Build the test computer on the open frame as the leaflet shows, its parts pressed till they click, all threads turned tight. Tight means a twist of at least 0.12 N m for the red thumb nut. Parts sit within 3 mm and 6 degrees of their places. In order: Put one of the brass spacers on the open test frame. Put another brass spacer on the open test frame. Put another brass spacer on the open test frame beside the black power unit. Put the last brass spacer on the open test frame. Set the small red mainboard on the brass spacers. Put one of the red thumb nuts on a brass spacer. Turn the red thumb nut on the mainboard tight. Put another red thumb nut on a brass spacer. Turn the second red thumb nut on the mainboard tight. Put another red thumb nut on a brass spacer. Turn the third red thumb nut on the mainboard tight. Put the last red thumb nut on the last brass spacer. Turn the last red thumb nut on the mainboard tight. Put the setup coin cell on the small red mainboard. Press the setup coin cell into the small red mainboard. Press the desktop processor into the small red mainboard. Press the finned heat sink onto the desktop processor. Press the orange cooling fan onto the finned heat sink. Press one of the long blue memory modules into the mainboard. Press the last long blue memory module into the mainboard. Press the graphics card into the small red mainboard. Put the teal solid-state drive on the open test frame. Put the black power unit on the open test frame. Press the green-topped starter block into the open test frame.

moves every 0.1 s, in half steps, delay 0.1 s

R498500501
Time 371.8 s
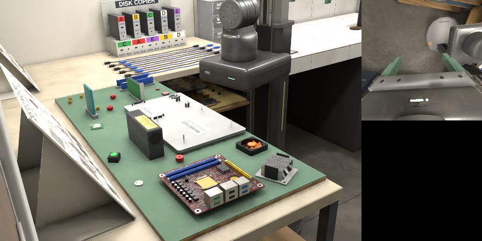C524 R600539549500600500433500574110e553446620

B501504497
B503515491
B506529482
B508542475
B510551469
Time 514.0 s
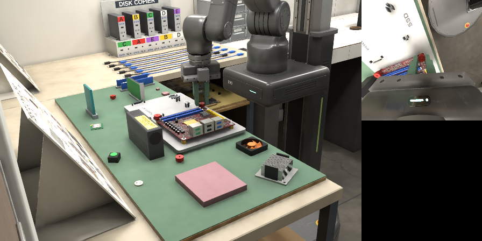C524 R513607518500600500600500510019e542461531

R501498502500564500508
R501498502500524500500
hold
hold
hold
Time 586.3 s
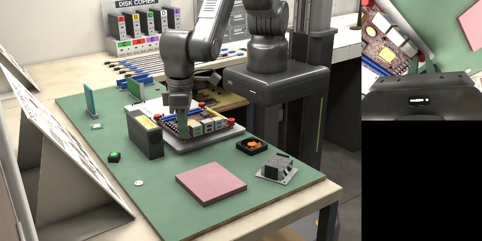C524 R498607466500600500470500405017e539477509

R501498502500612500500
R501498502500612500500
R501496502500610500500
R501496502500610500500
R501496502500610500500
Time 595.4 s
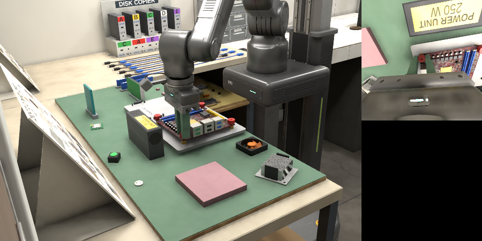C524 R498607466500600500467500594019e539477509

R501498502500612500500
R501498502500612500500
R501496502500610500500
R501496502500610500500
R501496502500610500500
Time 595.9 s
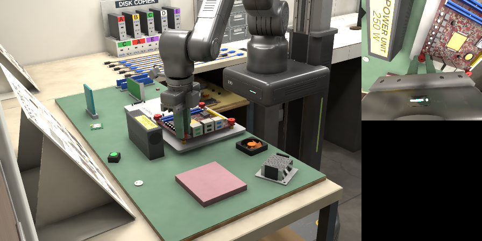C524 R498607466500600500565500576019e539477509

R501496502500610500500
R501496502500612500500
R501496502500604500510
R501496502500564500504
R501496502500522500500
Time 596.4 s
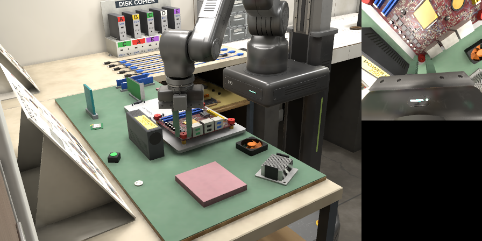C524 R498608466500600500599500484019e540477509

hold
hold
hold
hold
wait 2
R499500503500486500500
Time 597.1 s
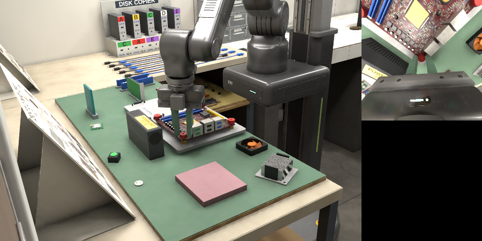C524 R498607466500600500597500475023e540477509

R499500503500466500500
R499498503500434500500
R501498502500408500500
R501498502500398500500
R501498502500396500500
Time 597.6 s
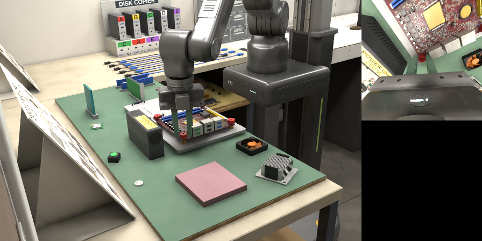C524 R498607466500600500598500520023e539477509

R501498502500394500500
R501498502500394500500
R501498502500394500500
R499498503500396500500
R500498504500396500500
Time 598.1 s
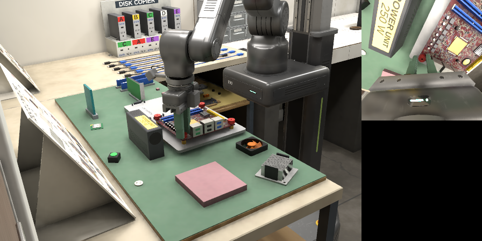C524 R498607466500600500537500593023e540477509

R502498503500394500500
R501498502500394500500
R501498502500396500500
R499498503500396500500
R499498503500394500500
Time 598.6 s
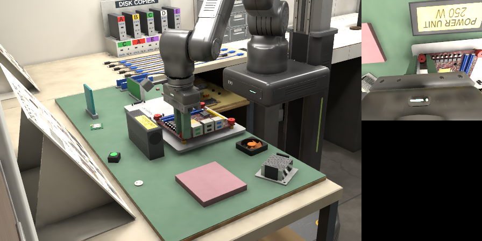C524 R498607466500600500443500582023e540477509

R501498502500394500500
R501498502500396500500
R501498502500396500500
R501498502500394500500
R501500502500394500500
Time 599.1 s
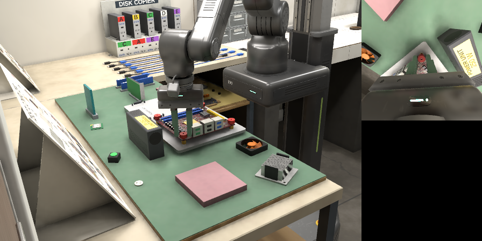C524 R498607466500600500400500497023e539477509

R502500503500394500500
R500498504500394500500
R499496503500396500500
R501498502498396501500
R501500502498394501500
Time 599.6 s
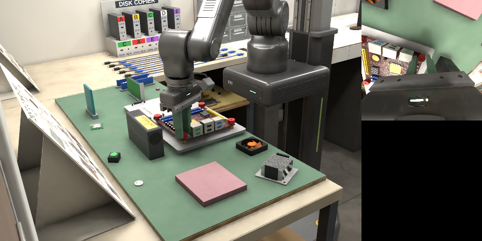C524 R498607466500600500448500415023e539477509

R501498502500394500500
R499498503500396500500
R501498502500396500500
R501498502500400500500
R501498502500422500500
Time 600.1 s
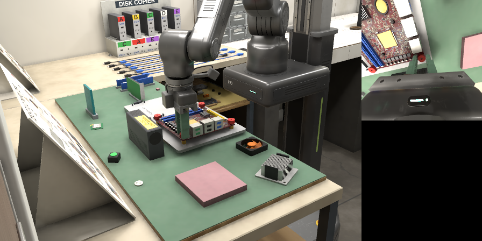C524 R498607466500600500543500410023e539477509

R502498503500450500500
R502498503498476501500
hold
R499498503500500500500
R499498503500500500478
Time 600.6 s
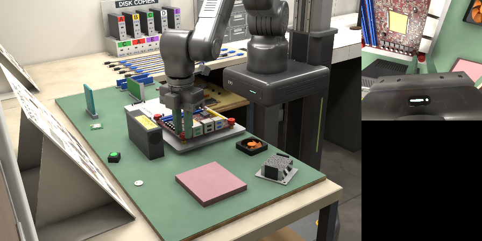C524 R499607466500600500576500435023e540477509

hold
hold
hold
hold
hold
R501498502500548500500
